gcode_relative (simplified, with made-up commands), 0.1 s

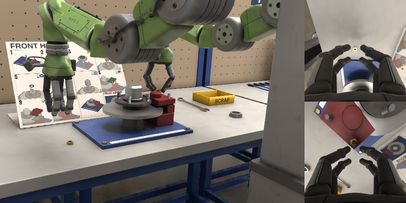R 586 -137 121, 0 0 -100, 69 72 0, 21, tips 18 -18 146, 18 19 146, -18 19 147, -18 -19 147. L 494 267 110, 0 0 -100, 100 -2 0, 23, tips 18 19 146, 18 -19 147, -18 -19 147, -18 19 147. Base. Camera -394 571 364, 80 -55 -24, -56 -83 5

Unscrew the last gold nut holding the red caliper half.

T1 G91 G1 X-7.9 Y1.6 Z0.1 A0.0 B0.0 C0.0 S20.7
T2 G91 G1 X0.0 Y0.0 Z0.0 A0.0 B0.0 C0.0 S22.6
